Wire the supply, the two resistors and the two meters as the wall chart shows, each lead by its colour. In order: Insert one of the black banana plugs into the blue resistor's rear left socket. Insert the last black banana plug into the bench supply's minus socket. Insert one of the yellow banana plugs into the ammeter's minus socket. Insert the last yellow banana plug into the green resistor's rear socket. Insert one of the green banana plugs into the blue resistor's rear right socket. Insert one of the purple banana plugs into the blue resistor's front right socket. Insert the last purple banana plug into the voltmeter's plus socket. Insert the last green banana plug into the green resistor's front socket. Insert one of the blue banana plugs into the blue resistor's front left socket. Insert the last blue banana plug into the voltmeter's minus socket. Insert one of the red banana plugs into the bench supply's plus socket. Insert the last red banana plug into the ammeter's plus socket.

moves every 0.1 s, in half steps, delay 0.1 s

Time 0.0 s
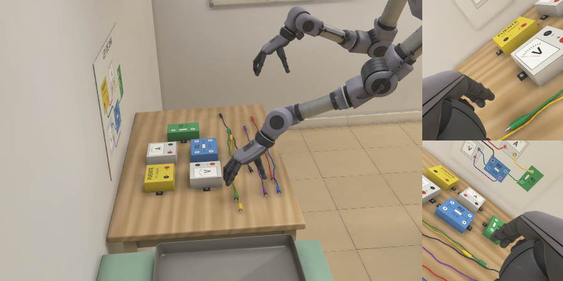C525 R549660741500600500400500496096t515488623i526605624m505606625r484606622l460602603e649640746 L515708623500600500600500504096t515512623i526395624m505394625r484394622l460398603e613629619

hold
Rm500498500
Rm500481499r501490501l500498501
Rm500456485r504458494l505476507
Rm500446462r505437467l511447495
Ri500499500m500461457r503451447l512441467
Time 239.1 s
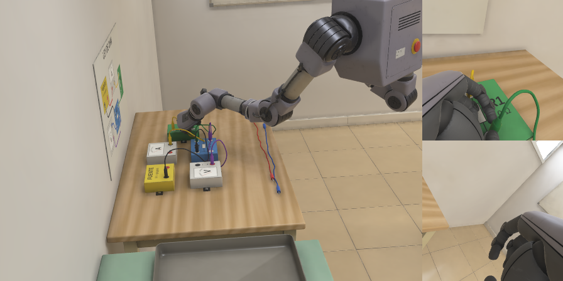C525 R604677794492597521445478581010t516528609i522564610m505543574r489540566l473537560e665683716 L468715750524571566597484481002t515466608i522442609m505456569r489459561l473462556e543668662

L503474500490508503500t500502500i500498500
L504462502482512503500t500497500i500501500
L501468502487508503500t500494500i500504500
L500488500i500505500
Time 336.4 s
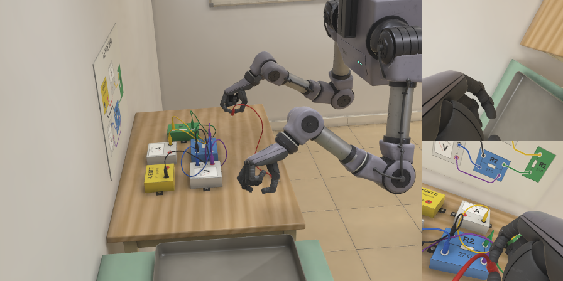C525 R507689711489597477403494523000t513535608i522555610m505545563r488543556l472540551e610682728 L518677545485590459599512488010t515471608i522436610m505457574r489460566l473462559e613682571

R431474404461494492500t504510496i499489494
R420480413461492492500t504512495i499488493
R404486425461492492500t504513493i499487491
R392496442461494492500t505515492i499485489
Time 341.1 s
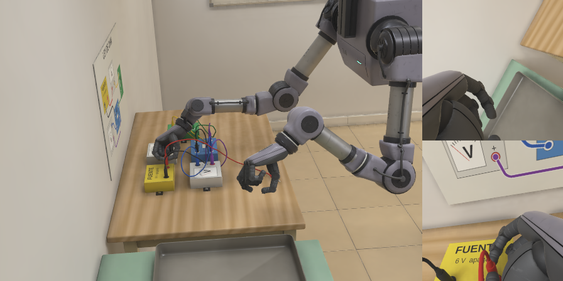C525 R447713667498570429402514517000t515534608i522555610m505545563r488543556l472540551e554669697 L518677545485590459599512488010t515471608i522436610m505457574r489460566l473462559e613682570

R502512499t502513494i499488492
R504512499t502514494i499487492
Rt503516492i499486490
Ri499485490
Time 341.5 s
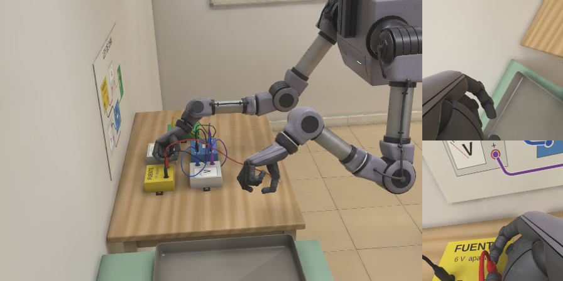C525 R447715667498570429402514517000t514534608i522554609m505545563r488543556l472540551e554669697 L518677545485590459599512488010t515471608i522436610m505457574r489460566l473462559e613682570

Rt504517492
hold
Rt503513494i499488493
R501502502t501504498i500496498
R498500501t500499500i500500499
Ri500501500
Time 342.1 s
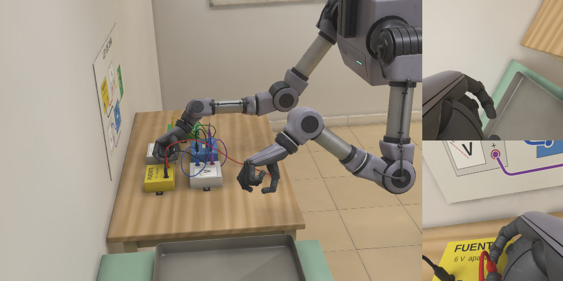C525 R447714667498570429402514517001t514534608i522555610m505545563r488543556l472540551e554669697 L518677545485590459599512488010t515471608i522436610m505457574r489460566l473462559e613682570

Rt500499500i500501500
R500498500t500499500i500501500
R500494500500498500500t500497500i500503500
R500486500504494499500t501495500i501507500m500499503r500499503l500499502
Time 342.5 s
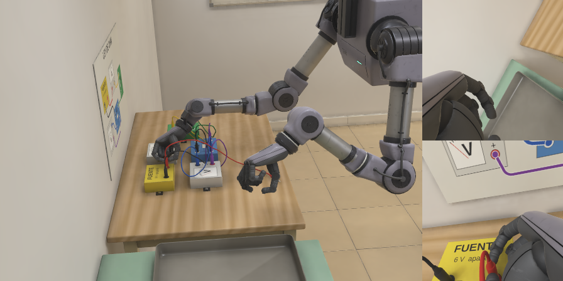C525 R447714667498570429402514517003t514532608i522556610m505545563r488543556l472540551e553669697 L518677545485590459599512488010t515471608i522436610m505457574r489460566l473462559e613682570

R500478497510490497500t502503500i500498500m500499512r500497510l501497509
R500474497515488496500t501507500m500499511
R500474497515488496500t500506500
Rt500504500i500495500
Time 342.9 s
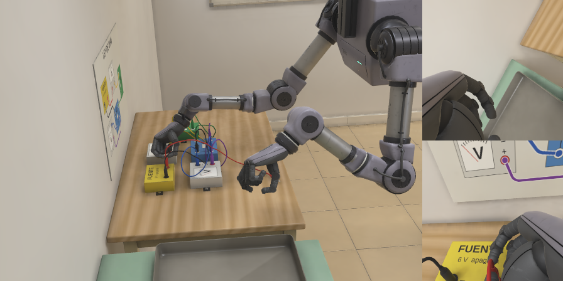C525 R447710667504576435402515511000t515535608i522556610m505543574r489540565l473537559e551667696 L518677545485590459599512488010t515471608i522436610m505457574r489460566l473462559e613682570

Rt500503500i499495500
R502504499i499495500
R500504500t500504500i500495499
R500504500t500504500i500495498
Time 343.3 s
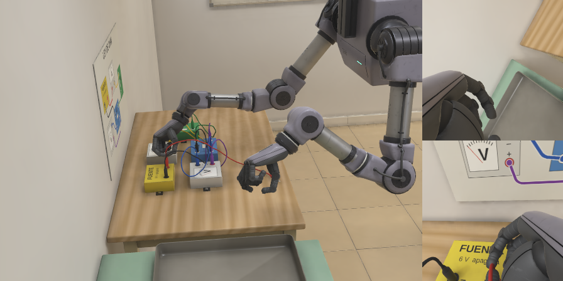C525 R447709667506577436402516510000t515537609i521551610m505543574r489540566l473537560e550666695 L518677545485590459599512488010t515471608i522436610m505457574r489460566l473462559e613682570

R500506500t500500499i500499499
R502512499t501508496i499492495m500500498r500500499l500500499
R503516500t502515492i499486490m500500497r500500497l500500497
R506520501t503520489i499483487m500500497
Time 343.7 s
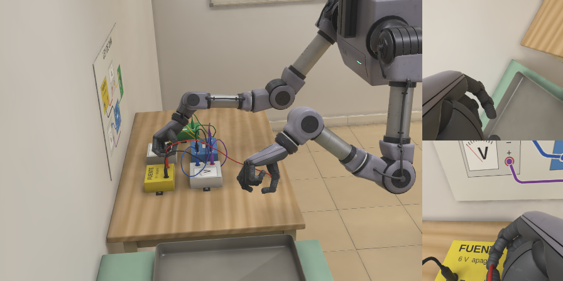C525 R447710667506577436402515510000t516539607i521548608m505544573r489540565l473537559e550666695 L518677545485590459599512488010t515471608i522436610m505457574r489460566l473462559e613682570

R508526501m500500497r500500497l500500497
R513532500i499485488m500500497r500500497l500500498
R518540501m500500497l500500498
R521548501m500500497r500500497l500500498
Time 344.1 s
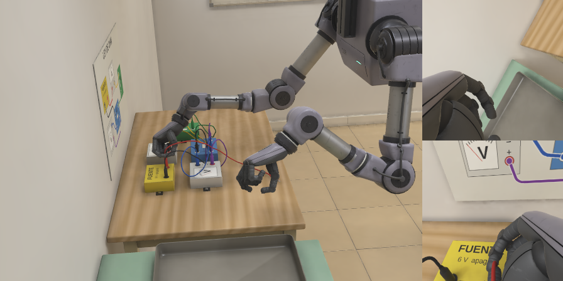C525 R447711667505577436401514510000t515540606i521547607m505544569r489540561l473537555e551667695 L518677545485590459599512488010t515471608i522436610m505457574r489460566l473462559e614682570

R524554502502498496500m500500497l500501498
R524554502t503518492m500500497r500501497l500501498
Ri499486490m500500497l500501498
hold
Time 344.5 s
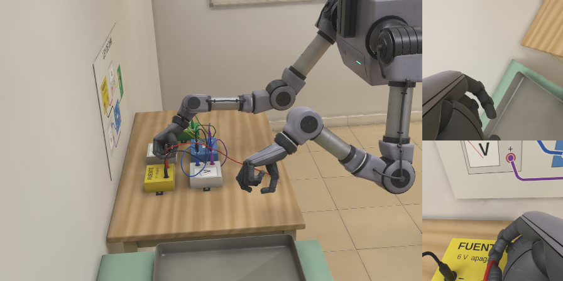C525 R447712666504577437401513509000t515540605i521546606m505544565r488540558l473538553e551667695 L518677545485590459599512488010t515471608i522436610m505457574r489460566l473462559e614682571

Rm500501498r500501499l500501499
R520540503t503517492
R512522503t502511496i499493495m500500502r500500501l500500501
R505504504t501499501i501507501m500499507r500499505l500499505
R504500505t501490503i502517503m500499508r500499505l500499506
R500496510t501487504i502518503m500499507r500499506l500499505
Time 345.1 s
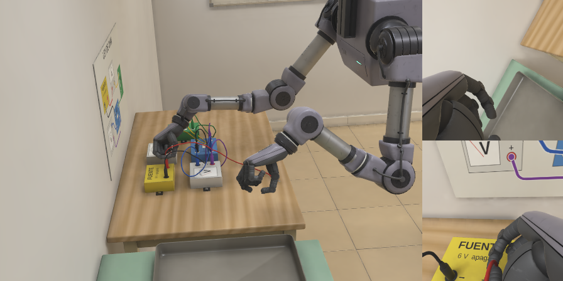C525 R447712666506578437402515509000t514541605i521547606m505544566r488541558l473539553e550667695 L518677545485590459599512488010t515471608i522436610m505457574r489460566l473462559e613683570

R496486524t501487503i502517503m500500505r500500505l500499504
R495470529t500495501i500505501r500500504
R500450533507500502500t500500499i500500501l500500501
R509434541516500508500t500502500i500498500
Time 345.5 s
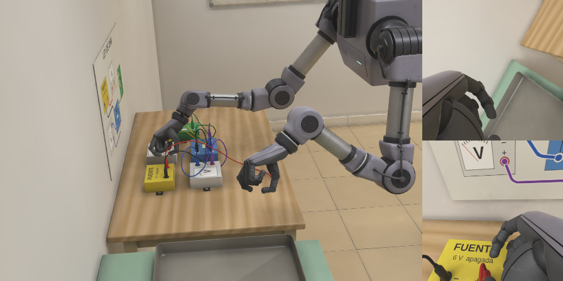C525 R447709670506577437402515509013t516527609i523567610m505543574r489540565l473537560e550666697 L518677545485590459599512488010t515471608i522436610m505457574r489460566l473462559e613682570

R533432553526498510500t500501500i500498500
R563444565531498511500
R579456570533498513500
R586460572535498513500
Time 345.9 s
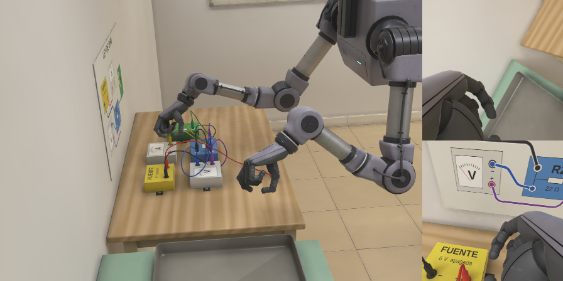C525 R453696682500587451401507511010t516528609i522564610m505543574r489540566l473537560e557672700 L518677545485590459599512488010t515471608i522436610m505457574r489460566l473462559e613682570

R585462571535498513500
R584462569535496513500
R585464571535496513500
R586464572535498513500
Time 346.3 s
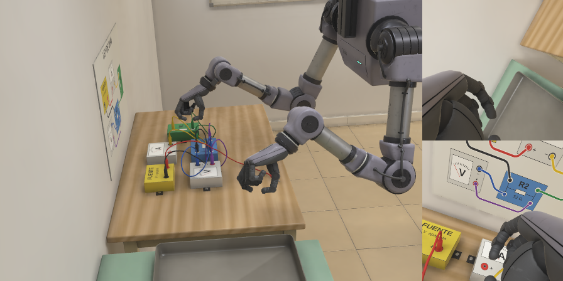C525 R471687698491596475401493510010t516528609i522564610m505543574r489540566l473537560e572679706 L518677545485590459599512488010t515471608i522436610m505457574r489460566l473462559e613682570

R584464569534498512500
R577466564531498511500
R559474550525498509500
R544482537518498507500
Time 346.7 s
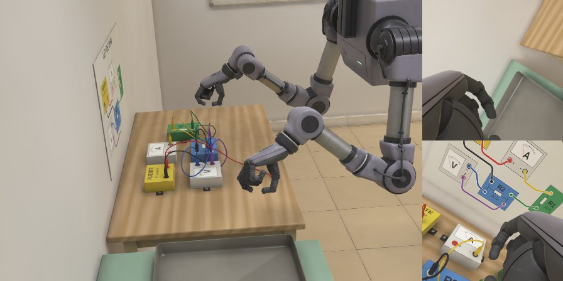C525 R488679713481598498402481506010t516528609i522564610m505543574r489540566l473537560e587683716 L518677545485590459599511488010t515471608i522436610m505457574r489460566l473462559e613682570

R522492519
hold
hold
hold
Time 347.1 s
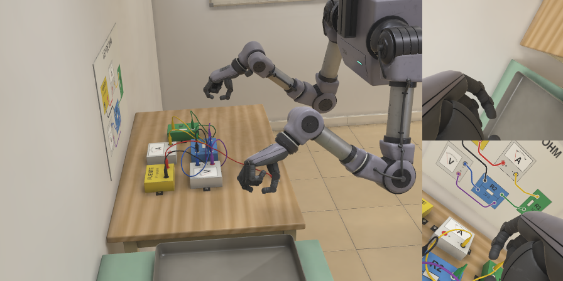C525 R494677719478597506403478503010t516528609i522564610m505543574r489540566l473537560e593683722 L518677545485590459599512488010t515471608i522436610m505457574r489460566l473462559e613682570

B499500499
B495500490
B489499474
B481499457
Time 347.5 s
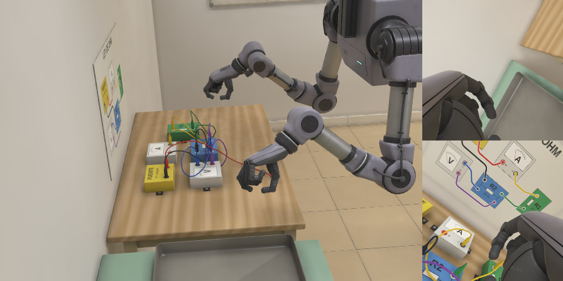C525 R495677720478597506403478504010t516528609i522564610m505543574r489540566l473537560e594683723 L518677546484590459599512487010t515471608i522436610m505457574r489460566l473462559e613682571

B474499443
B471500436
B471500436
B474499441
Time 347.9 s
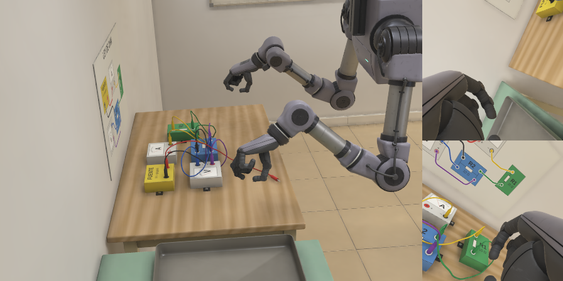C525 R517677740480597509404478519010t516528609i522564610m505543574r489540566l473537560e615683728 L513677564479590462596511473010t515471608i522436610m505457574r489460566l473462559e611682574

B480499454
B486499469
B494500486
B495498488
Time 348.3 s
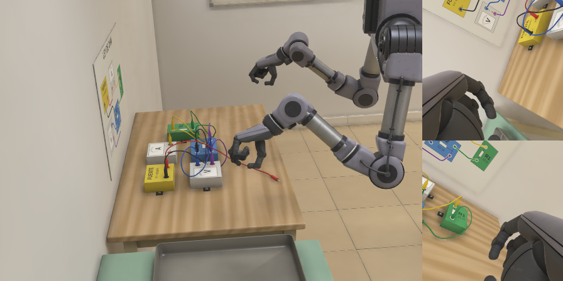C525 R540677755481597512408478532010t516528609i522564610m505543574r489540566l473537560e636683729 L511677582473590466591511459010t515471608i522436610m505457574r489460566l473462559e609682578

B490496474
B482493456
B475491441
B472490435
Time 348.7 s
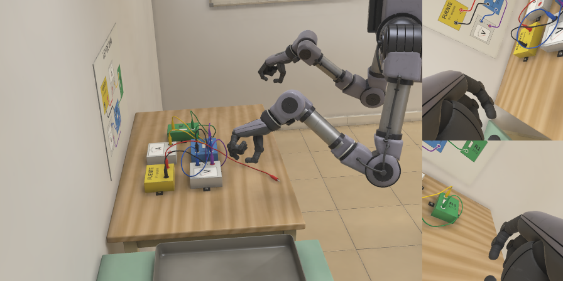C525 R552677763482597513411478539010t516528609i522564610m505543574r489540566l473537560e646683730 L510677593471590468587512452010t515471608i522436610m505457574r489460566l473462559e609682581

B473491436
B475492442
B481493455
B488495472
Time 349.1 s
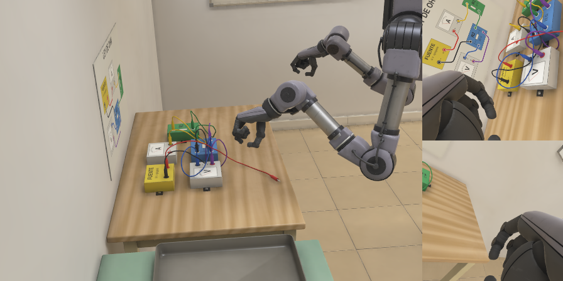C525 R587677779485597516419478555010t516528609i522564610m505543574r489540566l473537560e673683729 L514677619465590474577511437010t515471608i522436610m505457574r489460566l473462559e608682590

B495498487
B496497487
B492493473
B485488455
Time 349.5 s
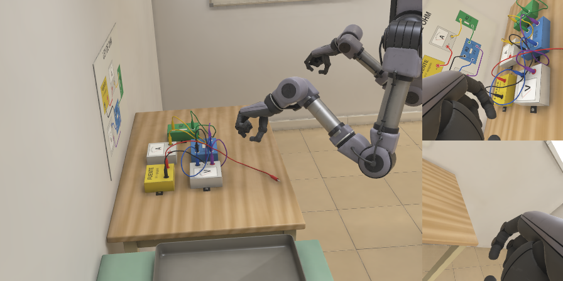C525 R599677783486597517423478560010t516528609i522564610m505543574r489540566l473537560e682683727 L516677628463590476573512432010t515471608i522436610m505457574r489460566l473462559e608682593

B479485441
B477484435
B477483434
B480485442
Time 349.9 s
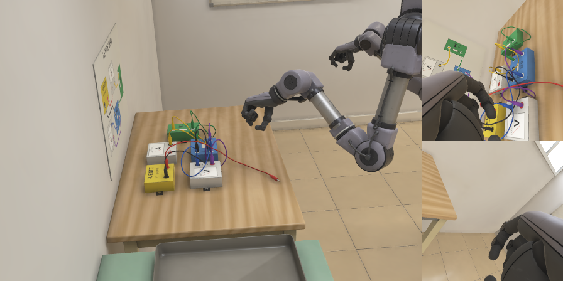C525 R630677792489597519434478572010t516528609i522564610m505543574r489540566l473537560e703683724 L524677653460590482561511422010t515471608i522436610m505457574r489460566l473462559e609682603

B483487452
B489492469
B495496486
hold
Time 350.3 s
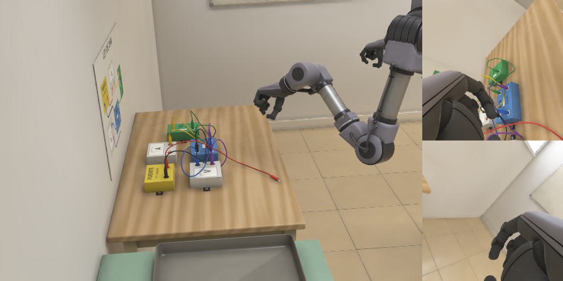C525 R660677796491597521445478580010t516528609i522564610m505543574r489540566l473537560e722683719 L535678673458590488549511414010t515471608i522436610m505457574r489460566l473462559e612682612

hold
hold
hold
hold
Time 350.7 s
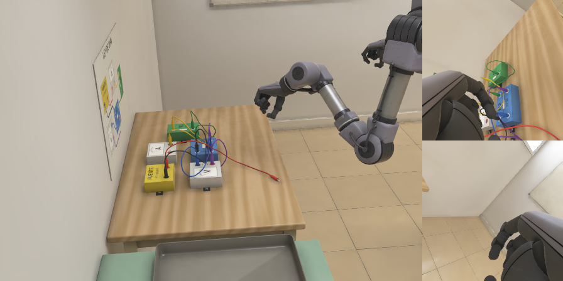C525 R660677796492597521445478580010t516528609i522564610m505543574r489540566l473537560e722683719 L535677674458590488549511414010t515471608i522436610m505457574r489460566l473462559e612682612

hold
L501512494498490501500
L503526488498478501500
L505538486498462501500
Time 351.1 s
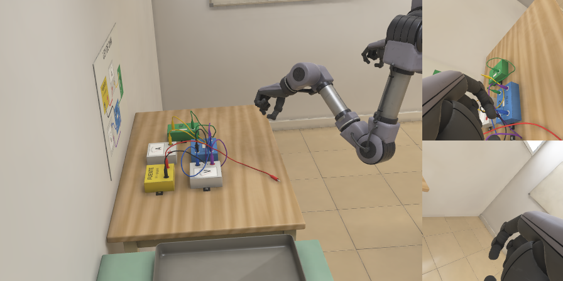C525 R660677796492597521445478581010t516528609i522564610m505543574r489540566l473537560e722683719 L535679673458590486553511416010t515471608i522436610m505457574r489460566l473462559e613683613

L505540484497452502500
L505542484495446504500
L504542482495446504500
L504542482494446505500
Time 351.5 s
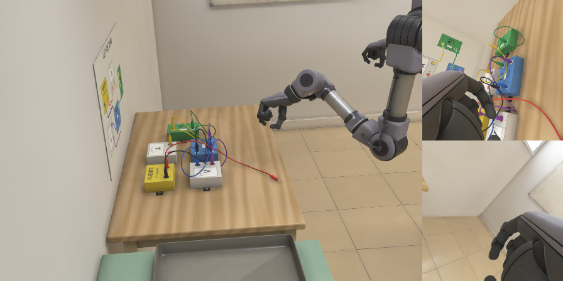C525 R660677796492597521445478581010t516528609i522564610m505543574r489540566l473537560e722683719 L536688668465589471579511439010t515471608i522436610m505457574r489460566l473462559e626685624

L505540484494446505500
L506542485495446504500
L505542484495446504500
L504542482495446504500
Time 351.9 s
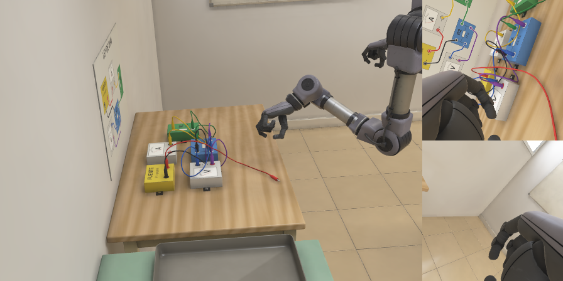C525 R660677796492597521445478581010t516528609i522564610m505543574r489540566l473537560e722683718 L538697664477587456596512474010t515471608i522436610m505457574r489460566l473462559e632685632

L502542483495446504500
L504542482495446504500
L504542482495446504500
L503540485497448502500
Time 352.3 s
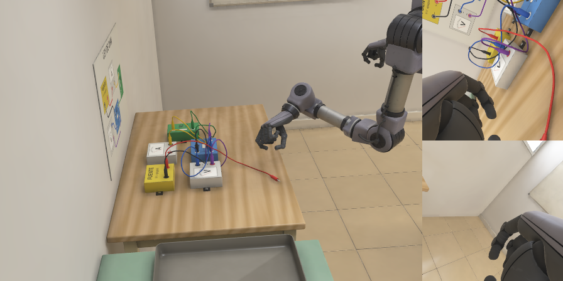C525 R660677796492597521445478581010t516528609i522564610m505543574r489540566l473537560e722683719 L539706660495585447598514513010t515471608i522436610m505457574r489460566l473462559e628684637

L503538485497452502500
L502532486498460501500
L501526489498474501500
L501514494498488501500
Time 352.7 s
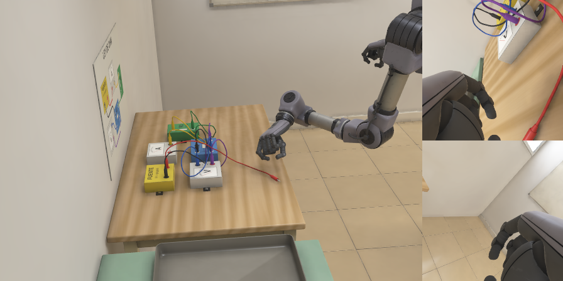C525 R660677796492597521445478581010t516528609i522564610m505543574r489540566l473537560e722683719 L541713657510584447589516543010t515471608i522436610m505457574r489460566l473462559e620682641

L502506499500496500500
hold
L500500500
L499502498499500498500
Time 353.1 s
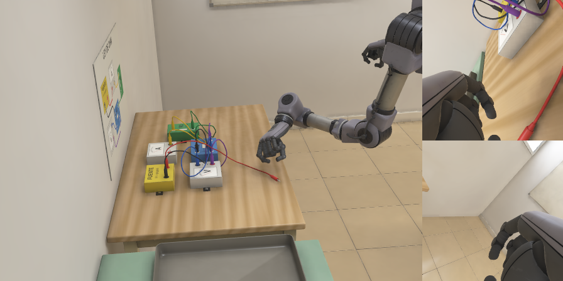C525 R660677796492597521445478581010t516528609i522564610m505543574r489540566l473537560e722683719 L541714657512584447587517546010t515471608i522436610m505457574r489460566l473462559e619682642

L501516494490496497500
L500530493482492496500
L500544493474488495500
L498550494471486495500
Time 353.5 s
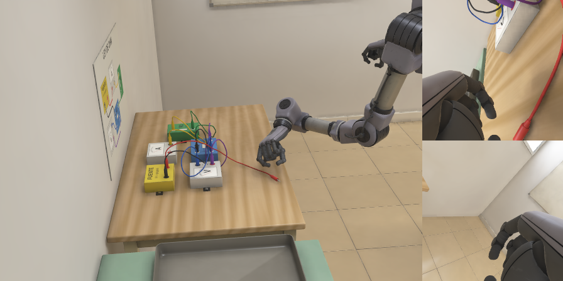C525 R660677796492597521445478581010t516528609i522564610m505543574r489540566l473537560e722683719 L541719655516578440586519548010t515471608i522436610m505457574r489460566l473462559e617681643

L500542497478490497500
L502532499486494498500i500502500
L500524500t500496500i499505500
L500520500
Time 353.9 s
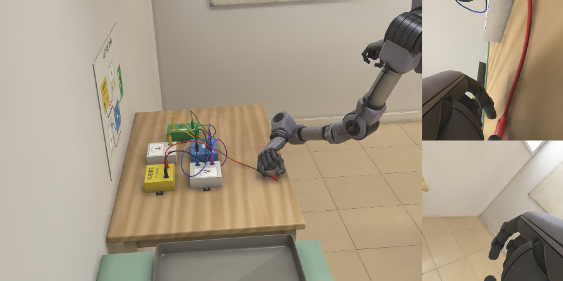C525 R660677796492597521445478581010t516528609i522564610m505543574r489540566l473537560e722683719 L541727654522568430583525550009t515471608i522437610m505457574r489460566l473462559e611678649

L500512500t500496500i499505500
L502506499i499505500
L500504500t501498501i499505500
Lt501497501i499505500
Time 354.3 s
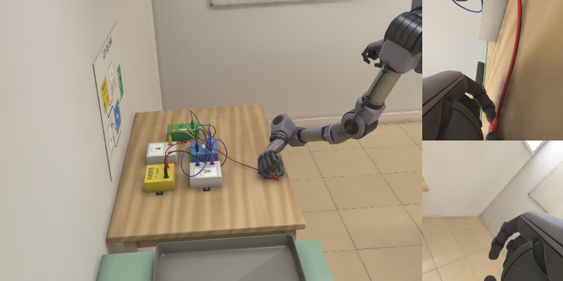C525 R660677796492597521445478581010t516528609i522564610m505543574r489540566l473537560e722683719 L541728654522568430583525550002t514467608i522443610m505457574r489460566l473462559e610677650

Lt501500500i500501499
Lt502497498i500504497m500500498r500500498l500500499
Lt502494496i500507495m500500497r500500497l500500497
Lt502493497m500500497r500500497
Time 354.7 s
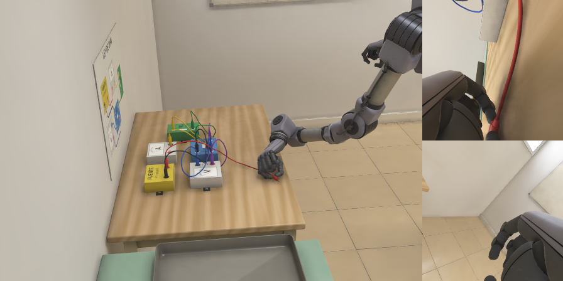C525 R660677796492597521445478581010t516528609i522564610m505543574r489540566l473537560e722683719 L541728654522568430583525551000t515466608i522444609m505456573r489460565l473462559e610677650

Lt502493497i500508497m500500497r500500497l500500498
L501500502t502491497i499509496m500500497r500500497l500500498
L501484502503502498500t503486493i499514492m500500497r500500497l500500498
L501466502509506495500t503485492i499514491m500500497r500500497l500500498
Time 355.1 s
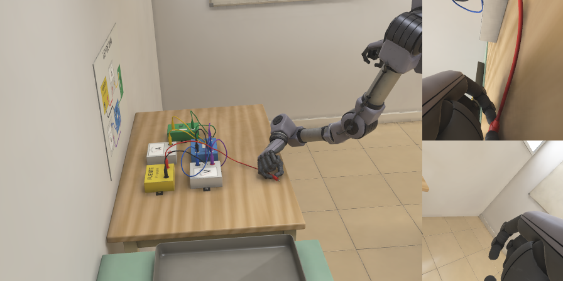C525 R660677796492597521445478581010t516528609i522564610m505543574r489540566l473537560e722683719 L541728654522568430583524550000t514465608i522445609m505456569r489460561l473462556e610677650

L498450504521512494500t503488494i499512493m500500497r500499497l500499498
L496442508534520492500t503487494i499513493m500500497r500499497l500499498
L493438518541526491500t504485493i499514491m500500497l500499498
L491438525543528490500t504483491i499515489r500499498l500499498
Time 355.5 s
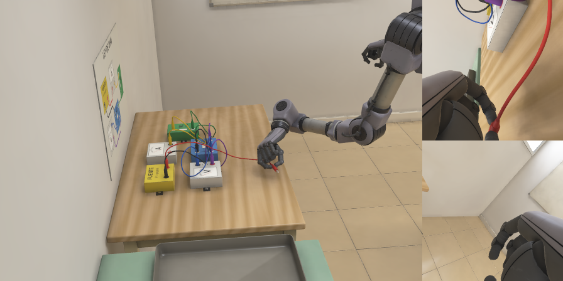C525 R660677796492597521445478581010t516528609i522564610m505543574r489540566l473537560e722683719 L540718656519580442589511544000t514465608i522445610m505456565r488459557l473461553e615680644

L488440530543526490500m500499498
L484440532544526489500r500498499l500499499
L484444532544526489500
L486446534545526490500
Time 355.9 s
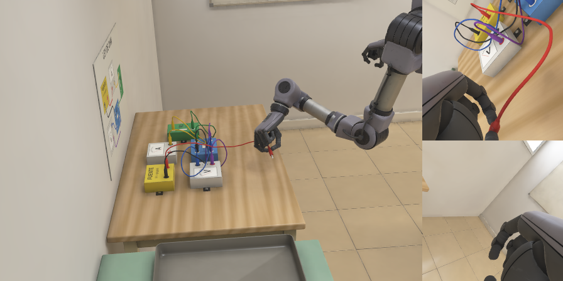C525 R660677796492597521445478581010t516528609i522564610m505543574r489540566l473537560e722683719 L538706663516593467596492526000t514465608i522445610m505455563r488457556l472460551e616682639

L484446535545526490500t504485493i499514491
L484446538544526489500t504487494i499512493
L482448539544526489500t504486493i499513491
L482450539544526489500t504484492i499515490
